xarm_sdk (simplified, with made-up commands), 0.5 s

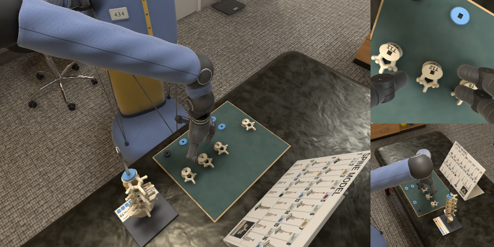R 664 44 764, -1 2 -100, -65 76 2, 64, tips 0 -44 170, 15 43 172, -15 42 172. Base. Camera 1097 -186 1551, -56 23 -79, 41 91 -3
arm.set_servo_cartesian([664.1, 44.5, 763.7, 178.6, 0.2, -139.1])
arm.set_gripper_position(355)
arm.move_thumb(0.0, -43.6, 170.3)
arm.move_index(15.2, 42.5, 171.8)
arm.move_middle(-15.2, 42.5, 172.1)
base.move(0.0, 0.0, 0.0)

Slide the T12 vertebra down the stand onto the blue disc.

arm.set_servo_cartesian([667.6, 47.4, 709.6, 178.5, 0.1, -139.6])
arm.move_thumb(0.0, -43.1, 170.1)
arm.move_index(15.2, 42.4, 171.6)
arm.move_middle(-15.2, 42.4, 172.2)
